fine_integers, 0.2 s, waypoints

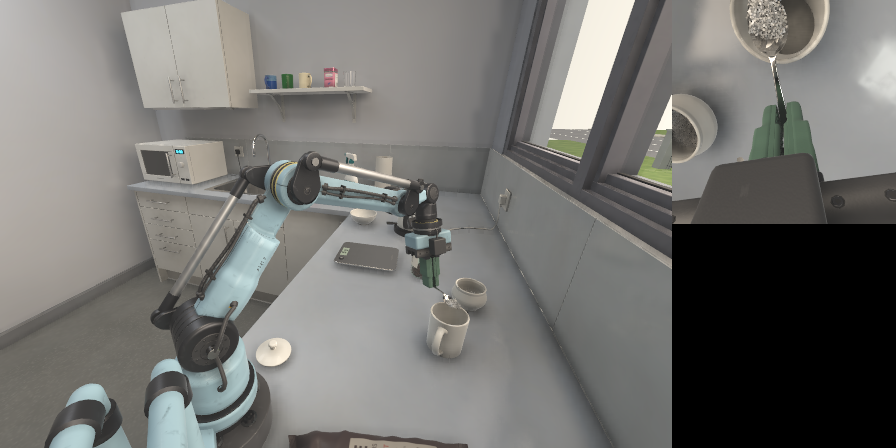R 492 46 1004, 2 -25 -97, -99 13 -5, 7. Camera 40 -356 1384, 40 83 -38, 90 -44 0
49193,4554,100410,19589,-22431,3014,680

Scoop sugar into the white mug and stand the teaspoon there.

48772,4099,100452,19014,-22745,2974,0
